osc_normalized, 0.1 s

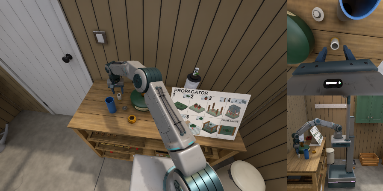R 604 411 881, 1 0 -100, -16 99 -1, 55. Base. Head 6 49. Camera 2 158 1552, 66 6 -75, 10 -100 0

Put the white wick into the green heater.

[0.000, 0.000, 0.000, -0.005, 0.005, 0.002, 0.01, 0.000, 0.000, 0.000, 0.000, 0.000]
